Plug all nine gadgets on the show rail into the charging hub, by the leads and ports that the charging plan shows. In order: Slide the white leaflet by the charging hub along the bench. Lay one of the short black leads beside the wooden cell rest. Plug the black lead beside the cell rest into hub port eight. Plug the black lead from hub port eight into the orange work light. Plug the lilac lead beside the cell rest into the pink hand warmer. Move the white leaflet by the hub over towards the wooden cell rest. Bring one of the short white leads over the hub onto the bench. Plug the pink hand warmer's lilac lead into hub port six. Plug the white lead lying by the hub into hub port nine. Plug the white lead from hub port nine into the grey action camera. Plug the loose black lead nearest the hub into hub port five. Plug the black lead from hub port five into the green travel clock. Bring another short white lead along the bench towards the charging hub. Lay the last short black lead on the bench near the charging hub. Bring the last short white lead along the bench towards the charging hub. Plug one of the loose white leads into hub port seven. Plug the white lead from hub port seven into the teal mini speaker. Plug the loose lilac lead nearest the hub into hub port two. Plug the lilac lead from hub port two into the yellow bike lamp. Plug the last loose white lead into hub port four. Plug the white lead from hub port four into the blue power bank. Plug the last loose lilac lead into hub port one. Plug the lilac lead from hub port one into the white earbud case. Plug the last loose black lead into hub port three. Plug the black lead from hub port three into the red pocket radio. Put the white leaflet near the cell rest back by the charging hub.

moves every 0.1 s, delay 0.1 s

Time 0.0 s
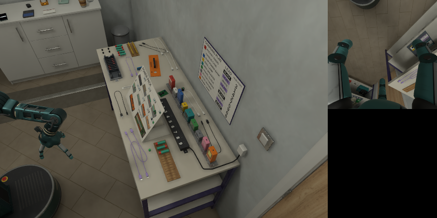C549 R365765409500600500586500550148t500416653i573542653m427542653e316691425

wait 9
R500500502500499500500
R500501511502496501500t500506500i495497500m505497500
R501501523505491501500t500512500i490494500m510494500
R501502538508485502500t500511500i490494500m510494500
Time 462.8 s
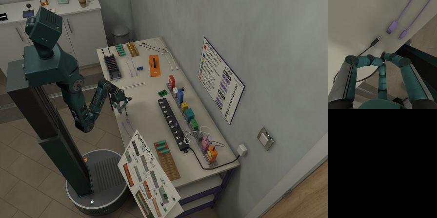C549 R426807512502598482419491442003t500491636i511506655m493504637e381786466

hold
hold
hold
hold
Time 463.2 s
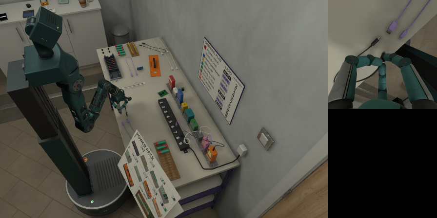C549 R426807512502598482419491442003t500491636i511506654m493504637e381786466

hold
hold
hold
hold
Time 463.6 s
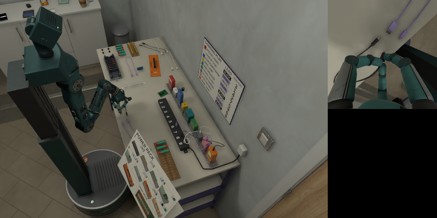C549 R426807512502598482419491442003t500491636i511506654m493504637e381786466

R509494500502504499500
R520488499504509497500
R534483498505516495500
R544481497506521494500
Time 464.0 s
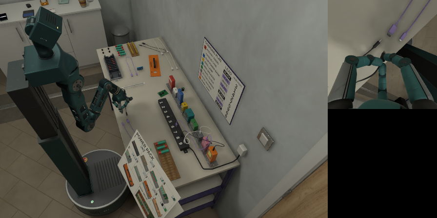C549 R430805512503599485416494447003t500491636i511506654m493504637e383786468

R551482495507523494500
R553485493507523494500
R553488492507522494500
R552490491507522494500
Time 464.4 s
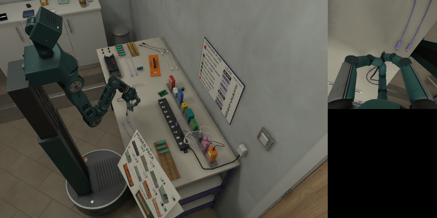C549 R450798510507600493403505476003t500491636i511506654m493504637e392785477

R552491490507521495500
R553493490507521495500
R553494489507520495500
R553495488508520495500
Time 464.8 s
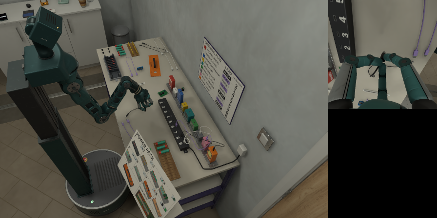C549 R472794506512599501401512507003t500491636i511506654m493504637e405782481

R553496487508519495500
R552498487508519496500
R551501485509519496500
R550504484509518496500
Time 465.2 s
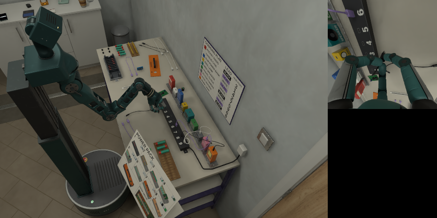C549 R494792501519598508408515536003t500491636i511506654m493504637e418777483

R542509485507516496500
R533512487506513497500
R522512491505509498500
R515510494503506499500
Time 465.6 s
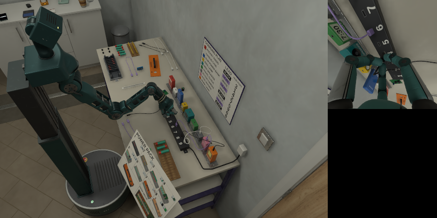C549 R512795494525596513419513558003t500491636i511506654m493504637e427773481

R508506497502504499500
R504503498
R501502499
R500501500
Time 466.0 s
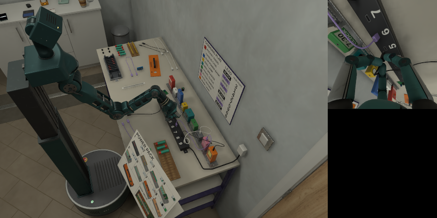C549 R517798492527595515423512563003t500491636i511506654m493504637e429772480

hold
hold
hold
hold
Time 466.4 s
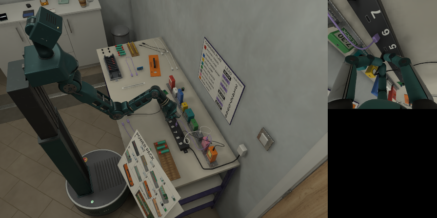C549 R517798492527595515423512563003t500491637i511506654m493504637e429772480

hold
hold
hold
R501502500
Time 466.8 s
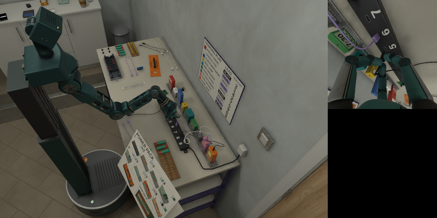C549 R517798492527595515423512563003t500491637i511506654m493504637e429772480

R501505500499501500500
R501506500
R501507500499500501500
R501506500
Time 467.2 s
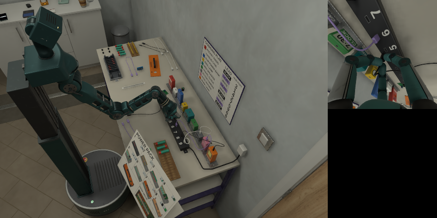C549 R517800492527595514424513564003t500491637i511506654m493504637e429772481

R501505500
R500505500
R499505499
R499506500i502501498
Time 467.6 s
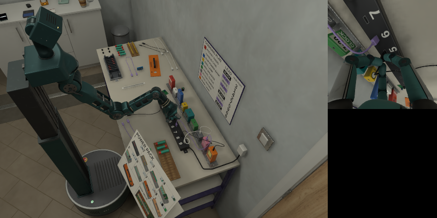C549 R518802492527595514424512563003t500491637i510506654m493504636e429772480

R499510500i507504499
R500513500i508504499
R499516499i505503499
R499518499i499499500
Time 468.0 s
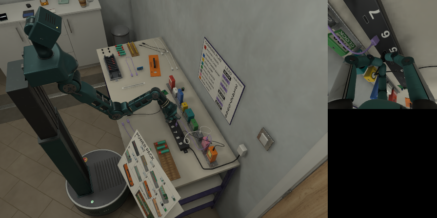C549 R518803493528595514424513563007t500491635i515509653m493504635e428772480

R498520498i496498500
R498520498
hold
hold
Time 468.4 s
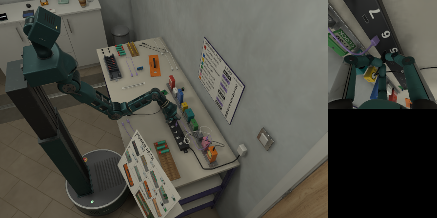C549 R518804493529595514424514563006t500491634i514508653m493504633e428772480

hold
R498516499
hold
hold
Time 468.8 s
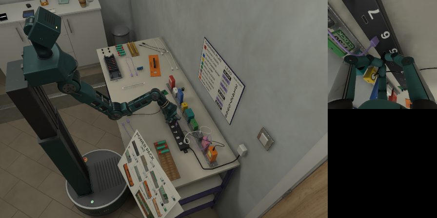C549 R518804493529595514424514563006t500491634i514508653m493504633e428773480

hold
R497516499
R496516498
R497516497
R498516497
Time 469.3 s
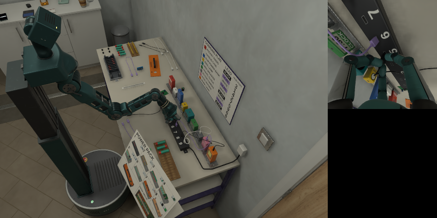C549 R518804492529595514424514563005t500491634i514508653m493504633e427773480

Ri499499500
R500511499i498499500
hold
Ri497498499
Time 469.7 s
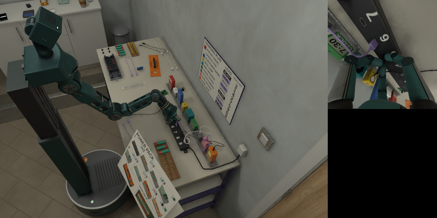C549 R518806492528595514424513563005t500491634i513508653m493504634e427773480

R498508500
Ri496498498
hold
R499508500
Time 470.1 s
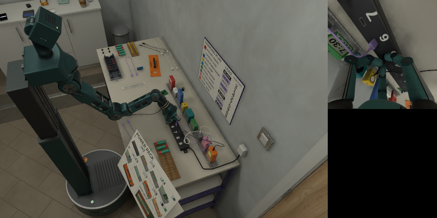C549 R518806492528595514424513563005t500491634i513507653m493504634e427773480

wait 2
R499506500
R499503501
R499500501
R500499501
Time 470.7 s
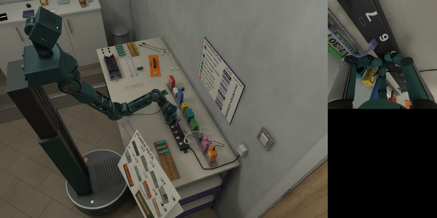C549 R517806492527595514424513563005t500491635i512507653m493504634e427773480

R500499500
R500499500
R499499500i500500499
hold
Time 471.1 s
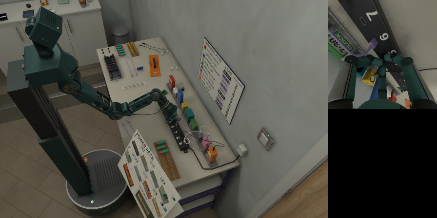C549 R517805492526595513424512563004t500491636i512507653m493504635e428773480

hold
hold
R500497501
R500494500i500500501
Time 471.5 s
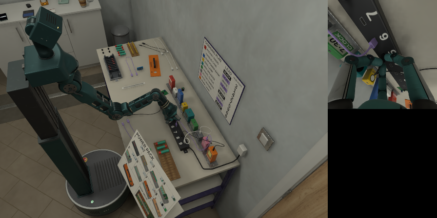C549 R517805492526595514424512563004t500491636i512507652m493504635e428773480

R500490500
R501487500
R500485501
R499485502
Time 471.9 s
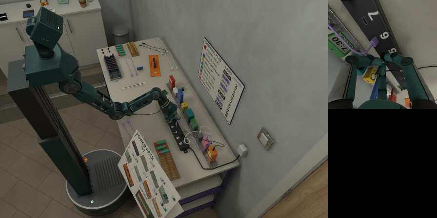C549 R518802492526596513424512563004t500491637i513507653m493504636e428772480

R497493501
R500497501
hold
R500500500
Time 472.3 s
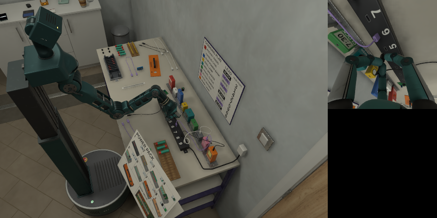C549 R517798493527595514424512563004t500491637i513507653m493504635e429771481

hold
hold
R500500500
hold
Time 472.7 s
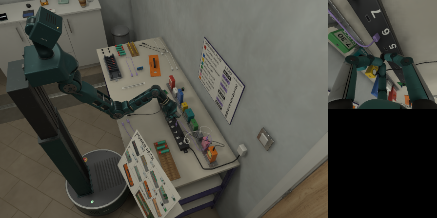C549 R517798493527595514424512563004t500491637i513507653m493504635e430771481

hold
hold
R500502500498501502500
R501503500497502504500
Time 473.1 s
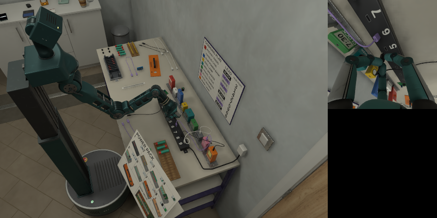C549 R517798493526596513424512563004t500491637i513507653m493504635e430771481

R501504500496502506500
R501504499496501506500
R501504500496501506500
R501504500496502506500
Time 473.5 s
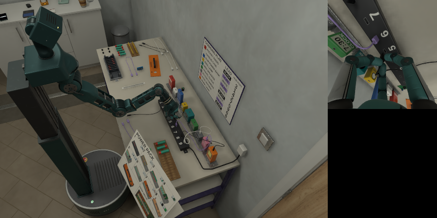C549 R518800492519598507424510565004t500491637i513507653m494504635e433769483

R501504500
R500505500
R500505499
R500504499
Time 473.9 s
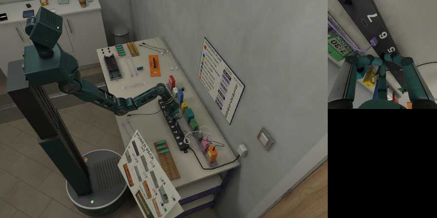C549 R518802492515599504425508566004t500491637i513507653m494504635e435767484

R499507499
R500511500
R500514500499500501500
R499516499
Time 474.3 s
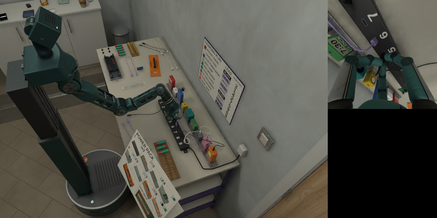C549 R518802493516599505425509565004t500491635i513507653m494504634e435767484

R499519499
R499521499
R498521499
hold
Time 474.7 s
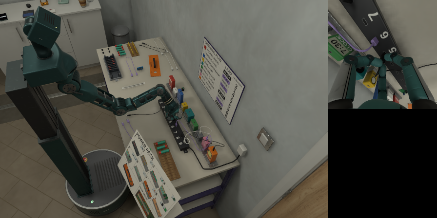C549 R518803493517598504425510565004t500491634i513507653m493504631e435767484

hold
R498511498
R498503498
R499498499
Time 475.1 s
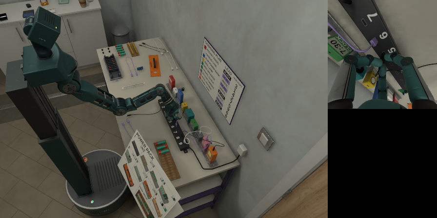C549 R518803492516599504425510565004t500491634i513507653m493504632e435767484

R500495499
R499492500t500512491
R499490501
R499492501
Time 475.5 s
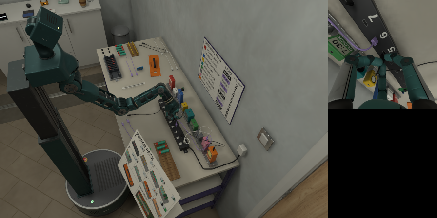C549 R518800492514599504425509565004t500491636i513507653m493504634e436766484

R500495501
hold
R500499500
hold
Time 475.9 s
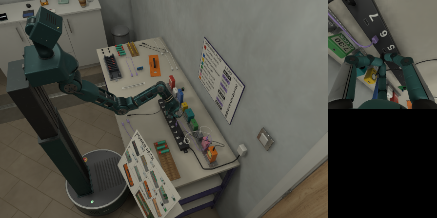C549 R517799493515599504425509565004t500491636i513507653m493504634e436766485

hold
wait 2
Ri498499500
hold
hold
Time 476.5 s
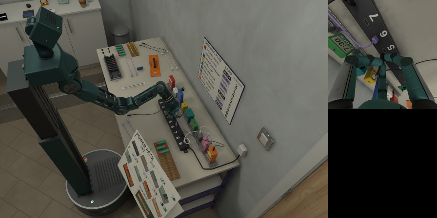C549 R517798493515599504425509565003t500491636i512507653m494504634e436766484

hold
hold
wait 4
R500502500
R500505499499500501500
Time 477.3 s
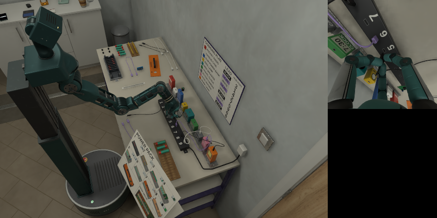C549 R517798493515599504425509565002t500491636i511506653m494504634e436766484

R500506499498500501500
R500506499
R500505500499500500500
R500505500
